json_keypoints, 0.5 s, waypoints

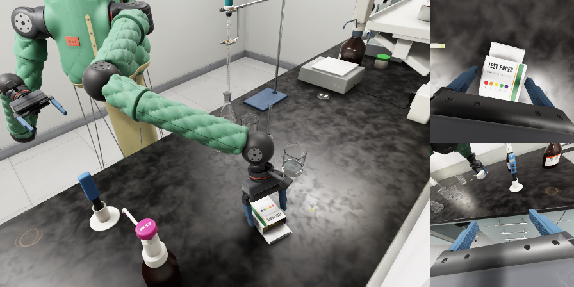R 575 0 1034, 49 75 -44, 82 -58 -7, 110. L 871 750 882, 29 16 -95, 48 -88 0, 103. Camera 1360 644 1530, -78 -5 -62, -3 100 -5
{"right": {"points": [516.4, -90.3, 1086.3, 522.5, 37.2, 1038.0, 628.5, -37.5, 1029.0]}, "left": {"points": [836.3, 731.6, 995.1, 899.9, 696.6, 881.5, 841.2, 804.1, 881.6]}}

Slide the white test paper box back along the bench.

{"right": {"points": [516.4, -90.8, 1085.9, 522.6, 36.8, 1037.8, 628.6, -37.9, 1028.9]}, "left": {"points": [831.4, 727.8, 981.2, 895.7, 696.8, 868.4, 839.6, 799.4, 868.9]}}
